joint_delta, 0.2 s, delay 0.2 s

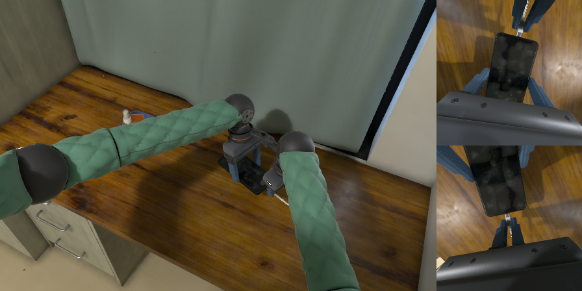R joints 43 14 -44 66 42 -84 -39, 916 -71 800, 6 16 -98, 94 -34 0, 10. L joints 54 10 -58 48 62 -80 -81, 951 27 800, -8 -23 -97, -94 34 0, 82. Torso joints 845. Camera 311 -197 1638, 60 30 -74, 46 -89 1

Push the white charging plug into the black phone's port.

R501496500496499505500490 L503500491498518505497479
